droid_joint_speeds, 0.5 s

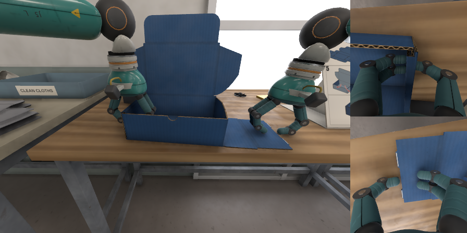R joints 64 67 -45 102 80 -83 -37, 494 -262 3, 1 14 -99, 14 98 14, 32, tips 0 -26 130, 12 24 131, -12 24 131. L joints 89 48 -68 96 -104 86 150, 516 106 18, 5 -1 -100, 13 99 0, 4, tips 0 12 128, 12 -10 128, -12 -10 128. Torso joints 417. Base. Head -1 26. Camera 191 -1 199, 90 -2 -44, -2 -100 0

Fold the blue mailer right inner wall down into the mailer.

[0.01, -0.02, 0.00, 0.00, 0.00, 0.00, 0.00, 0.75, 0.000, 0.002, 0.000, 0.000, 0.000, 0.000, 0.000, 0.000, 0.000, 0.00, 0.00, 0.00, 0.00, 0.00, 0.00, 0.00, 1.00, 0.000, 0.000, 0.000, 0.000, 0.000, 0.000, 0.000, 0.000, 0.000, 0.000, 0.000, 0.000, 0.000, 0.00, 0.00]
